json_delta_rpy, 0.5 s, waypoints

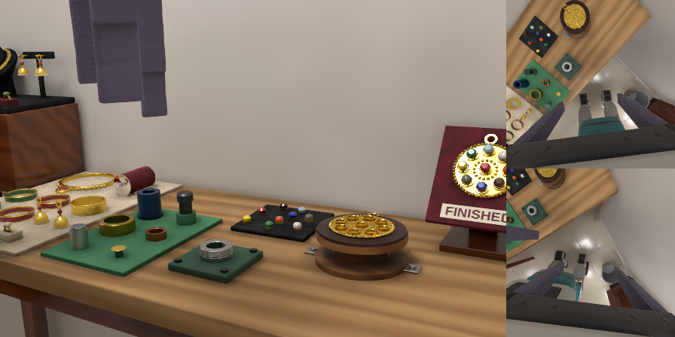R 309 -208 303, 0 0 -100, 0 -100 0, 128. L 373 20 259, 0 0 -100, 0 -100 0, 128. Base. Camera 261 -612 331, 35 91 -24, 93 -36 -3

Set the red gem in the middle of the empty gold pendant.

{"right": {"position": {"x": 0.6, "y": 0.8, "z": 0.1}, "rotation": {"roll": -0.1, "pitch": 0.0, "yaw": 0.0}}, "left": {"position": {"x": -0.4, "y": 0.0, "z": 0.2}, "rotation": {"roll": -0.1, "pitch": -0.1, "yaw": 0.0}}, "base": {"forward": 64.4, "left": -7.8, "turn_left": -13.9}}
